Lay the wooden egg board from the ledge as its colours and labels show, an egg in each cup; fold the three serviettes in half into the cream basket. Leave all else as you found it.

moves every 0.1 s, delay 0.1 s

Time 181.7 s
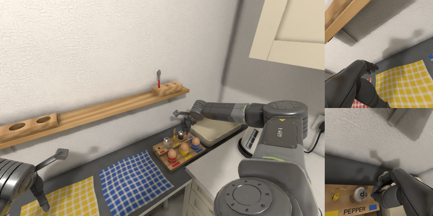C530 R538631414500600500493500600000t515538624i524554626m506552625r490542558l479541552e588557331 L407614312500600500575500434096t515512623i521394624m504394625r487393622l472396602e410604229 E451530

hold
hold
hold
hold
R500499498t500504499i500498499m500498499
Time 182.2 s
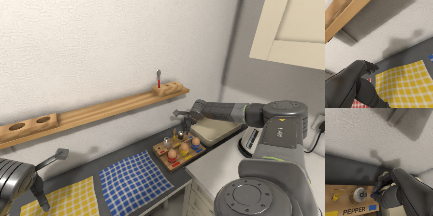C530 R538630414500600500493500600000t514538624i524553626m506552625r490542558l478541553e588557331 L407614312500600500575500434096t515512623i521394624m504394625r487393622l472396602e410604228 E451530

Rt500501500i500499500m500499500
Rt500499500i500501500m500501500
Rt500499500i499502500m500502500
Rt500498500i500503500m500502500
Rt500497500i500503500m500503500
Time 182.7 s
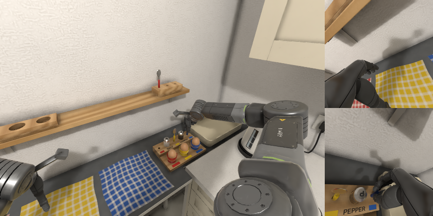C530 R538631414500600500493500600004t514536624i524556626m506554626r490542558l478541553e588557331 L407614312500600500575500434096t515512623i521394624m504394625r487393622l472396602e410604228 E451530

Rt500493500i500509500m500510500r500500502l500500502
Rt500488500i500513500m500515500r500498503l500500503
Rr500499503
Rt501495500m501506500
Rr500500502l500500502
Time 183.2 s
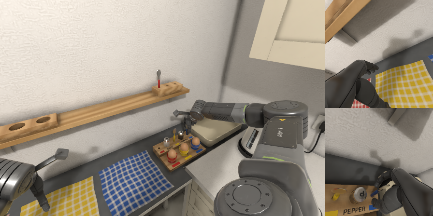C530 R538631414500600500493500600030t514524624i524569626m506569626r490541561l478541556e588557331 L407614312500600500575500434096t515512623i521394624m504394625r487393622l472396602e410604228 E451530

Rr500500502
Rr500500502
Rr500500502l500499501
Rr500500502
hold
Rr500499501l501500501
Rr500499501
R500496498l501499501
R500493498
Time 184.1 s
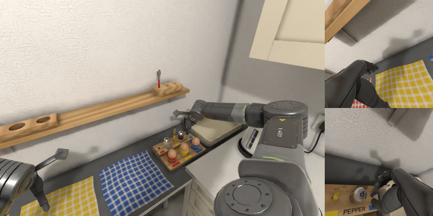C530 R538630414500600500493500600030t515524624i524570626m507570626r490540566l479540559e588557331 L407614312500600500575500434096t515512623i521394624m504394625r487393622l472396602e410604228 E451530

R500488498501500500500
R500485498
R500481498
R500478498
R500476498
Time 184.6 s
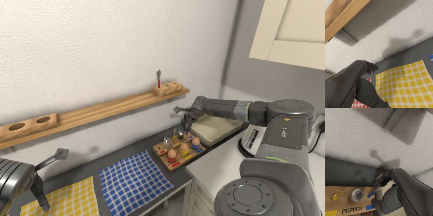C530 R538623413500600500493500600030t515524624i524570626m507570626r490540566l479539559e590555330 L407614312500600500575500434096t515512623i521394624m504394625r487393622l472396602e410604228 E451530

R500476499
R499476499
R499476499
R500483498
R500492498
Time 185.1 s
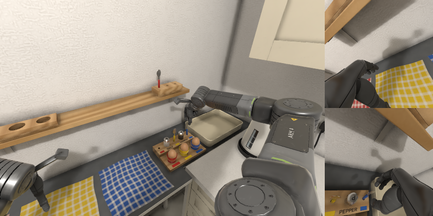C530 R538613413500600501493499600030t515524624i524570626m507570626r490540566l479539559e591554329 L407614312500600500575500434096t515512623i521394624m504394625r487393622l472396602e410604228 E451530

hold
hold
R501488497
R501477494
R502465486500501500500
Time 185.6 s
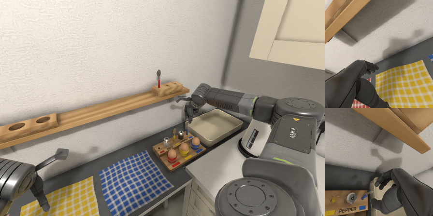C530 R539608412500600500493500600030t515524624i524570626m507570626r490540566l479539559e592553327 L407614312500600500575500434096t515512623i521394624m504394625r487393622l472396602e410604228 E451530

R501458478
R499455473
R495454473
R489453479
R485451485
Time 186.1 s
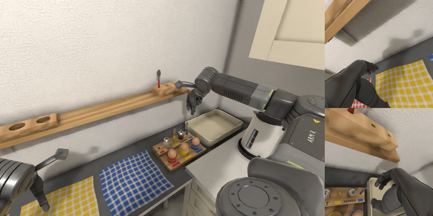C530 R537586402500600501494499600030t515524624i524570626m507570626r490540566l479539559e596550323 L407614312500600500575500434096t515512623i521394624m504394625r487393622l472396602e410604229 E451530

R482450489
R481451490
R481450489
R482450489
R482450489e460509529
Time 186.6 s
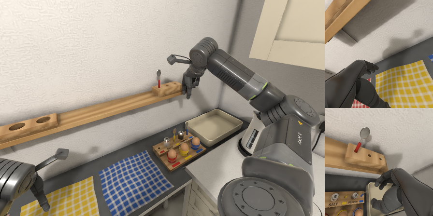C530 R529562396500600500494500600030t515524624i524570626m507570626r490540566l479539559e585555334 L407614312500600500575500434096t515512623i521394624m504394625r487393622l472396602e410604228 E451530

R482451490e456502529 Le500498500
R481458494e459493523 Le499498500
R480465498e468483515 Le498499501
R478468503e472476511
R473473513e468476510 Le503502502
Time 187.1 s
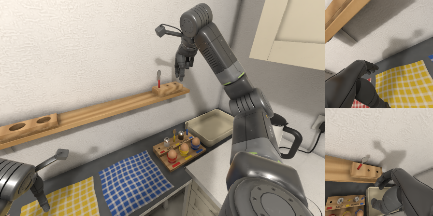C530 R519542395500600500494500600030t515524624i524570626m507570626r490540566l479539559e567550344 L407614312500600500575500434096t515512623i521394624m504394625r487393622l472396602e410604228 E451530

R467480523e461480511
R466490528e462486509
R469496528e467490506
R473498525
R479499520501500500500
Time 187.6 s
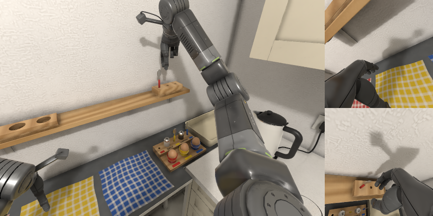C530 R503536408500600499494501600030t515524624i524570626m507570626r490540566l479539559e548542348 L407614312500600500575500434096t515512623i521394624m504394625r487393622l472396602e411604228 E451530

R485504515
R490508510
R495510504
R498508500
hold
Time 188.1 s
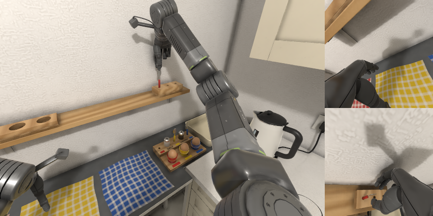C530 R498540413500600500494500600030t515524624i524570626m507570626r490540566l479539559e544543349 L407614312500600500575500434096t515512623i521394624m504394625r487393622l472396602e411604228 E451530

hold
hold
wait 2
R501499498
hold
hold
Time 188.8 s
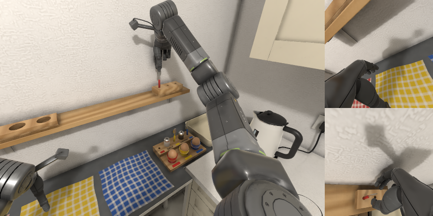C530 R498541413500600500494500600030t515524624i524570626m507570626r490540566l479539559e544543349 L407614312500600500575500434096t515512623i521394624m504394625r487393622l472396602e411604228 E451530

hold
R500502497
R500506497
R501510497500499500500
R501513498
R501515498
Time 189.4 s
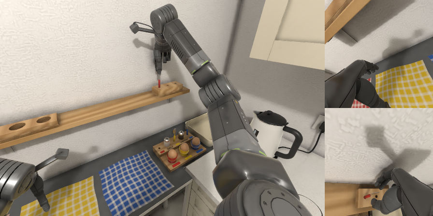C530 R499545413500600500493500600030t515524624i524570626m507570626r490540566l479539559e547546349 L407614312500600500575500434096t515512623i521394624m504394625r487393622l472396602e411604228 E451530

R500515498
R499515498
R500515498
R500513498
R500510498
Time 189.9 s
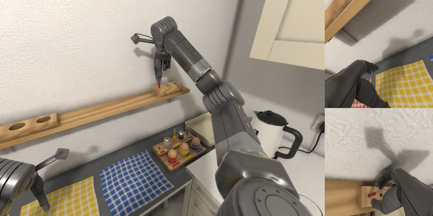C530 R498553413500600500493500600030t515524624i524570626m507570626r490540566l479539559e550551349 L407614312500600500575500434096t515512623i521394624m504394625r487393622l472396602e411604228 E451530

R500508498
R500505498
R500502498
hold
hold
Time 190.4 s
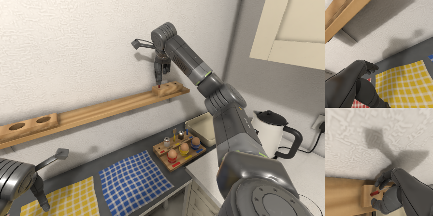C530 R498556413500600500493500600030t515524624i524570626m507570626r490540566l479539559e552552349 L407614312500600500575500434096t515512623i521394624m504394625r487393622l472396602e411604228 E451530

Rt500503500i500495500m500497500
Rt500505500i500493500m500494500
Rt500505500i500493500
Rt500505500i500493500m500494500
Rt500504500i500493500m500494500
Rt500504500i500493500m500494500
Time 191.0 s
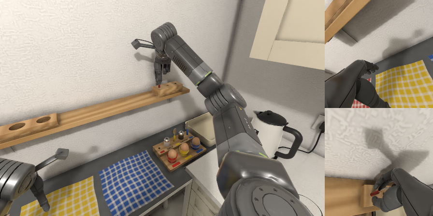C530 R498556413500600500493500600014t515531624i524559626m507561626r490540566l479539559e552552349 L407614312500600500575500434096t515512623i521394624m504394625r487393622l472396602e411604228 E451530

Rt500505500i500492499m500494499
Rt500505500i500493499m500494500
Rt500505500m500495500
Rt500501500i499499500
Rt500505498i499498499m499498498r500500499
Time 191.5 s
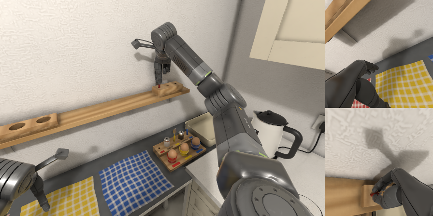C530 R498556413500600500493500600002t515535625i524551626m507554626r490540566l479539559e552552349 L407614312500600500575500434096t515512623i521394624m504394625r487393622l472396602e411604228 E451530

Rt501510496i498496498m499497497r500500497l500500497
Rl501500497
Ri499496499m500496498r500500497
Rt500504499i500497499m500496499r500500497l501501498
Rr500500497l500500498
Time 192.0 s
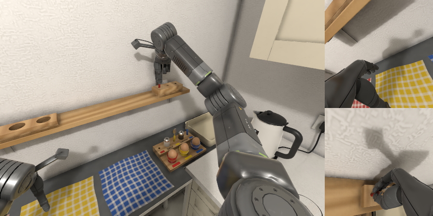C530 R498556413500600500493500600000t516538624i524551625m506555625r490540562l479539556e552552349 L407614312500600500575500434096t515512623i521394624m504394625r487393622l472396602e411604228 E451530

Rr500500497l500500498
Rt500506498r500501498l500501498
R500498498
R500496498
R500494498r499501499
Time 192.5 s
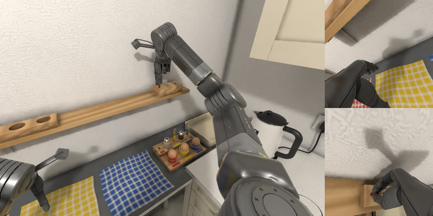C530 R498556413500600500493500600000t515537624i524550625m506554625r490541559l479541553e551552349 L407614312500600500575500434096t515512623i521394624m504394625r487393622l472396602e411604228 E451530

R500492498500500501500
R500490498m500496498
R501488498r500501499l500500499
R501486498t499506498
R500486498
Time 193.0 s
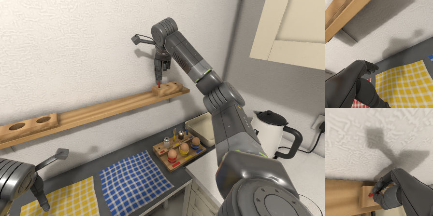C530 R499551413499600500493500600000t515537624i524550625m506554625r490542558l478541553e550550349 L407614312500600500575500434096t515512623i521394624m504394625r487393622l472396602e411604228 E451530

R500487498t499507498
R500487498t500507498r500501499e496491500
R500489498l500501499
hold
hold
